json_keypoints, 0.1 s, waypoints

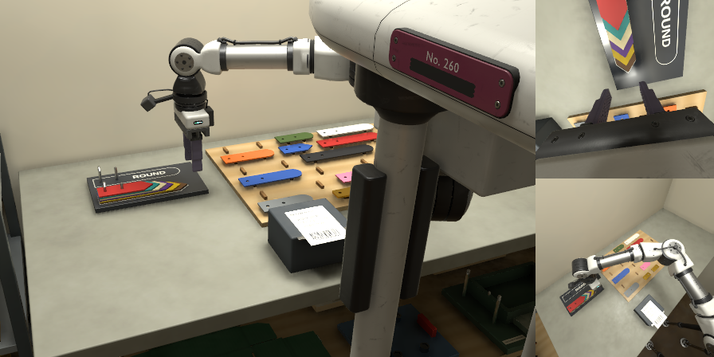R 775 183 77, 0 0 -100, 100 -3 0, 50. Base. Camera -343 493 620, 82 -35 -45, -39 -92 1
{"arm": {"points": [775.0, 182.9, 197.4, 739.9, 183.9, 77.5, 809.9, 181.8, 77.4]}, "base": [0.0, 0.0, 0.000]}

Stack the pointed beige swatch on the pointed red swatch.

{"arm": {"points": [766.0, 102.1, 197.5, 730.4, 102.7, 77.7, 800.3, 100.7, 77.4]}, "base": [0.2, 0.1, 0.000]}
